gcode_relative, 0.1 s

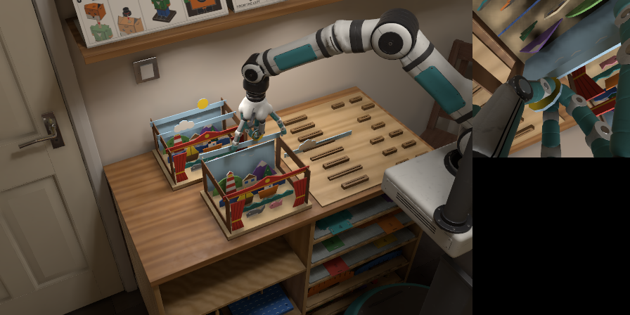R 558 406 218, 4 0 -100, 100 -1 4, 1, tips 0 -7 146, 89 -29 145, 7 8 147, -6 7 149, -90 -29 145. Base. Camera -556 977 1213, 69 -31 -66, -44 -90 -3

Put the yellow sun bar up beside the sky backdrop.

G91 G1 X-0.4 Y1.9 Z1.8 A-2.1 B-0.8 C1.0 S0.0
